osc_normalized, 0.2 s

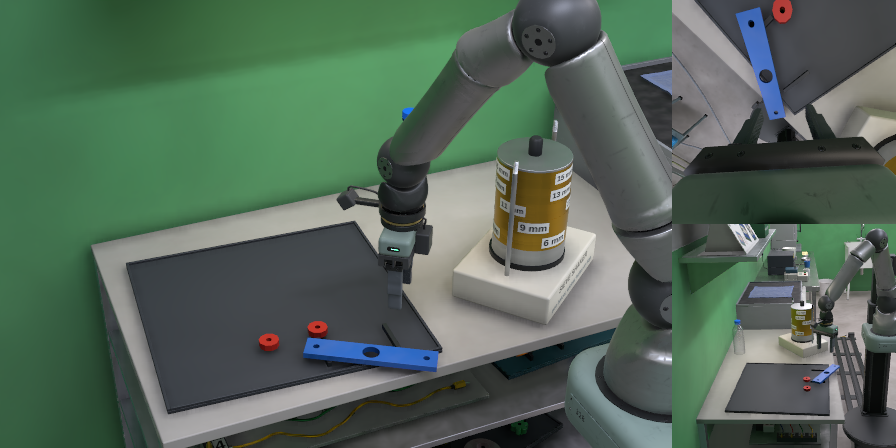R 276 -333 861, 1 -1 -100, -59 -81 0, 61. Camera 820 860 1761, -30 -81 -51, -93 36 -2

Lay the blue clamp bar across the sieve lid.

[0.119, 0.061, -0.189, 0.007, 0.021, 0.151, -0.11]
